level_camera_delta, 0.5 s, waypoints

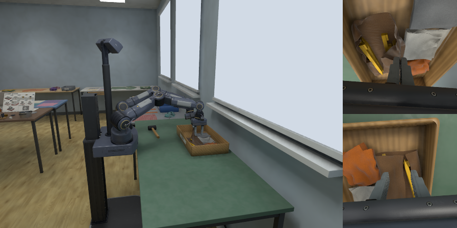R 210 547 1512, 0 100 -1, -98 0 -22, 40. L 197 558 1740, 22 89 -40, 97 -15 20, 2. Base. Camera 688, 0 25 97, 100 0 0

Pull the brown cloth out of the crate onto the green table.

R501519506501447501500 L500500500 B500500500
